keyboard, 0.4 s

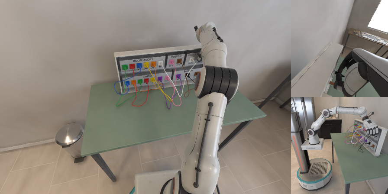R 425 435 822, -8 94 34, 98 0 22, 0, tips 25 53 155, 27 77 158, 10 64 89, -14 62 79, -31 59 72. Base. Camera 660, 0 70 72, 100 0 0

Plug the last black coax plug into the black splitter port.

> d1 r3 w7 thumb 0 3 -3 index 1 -2 -3
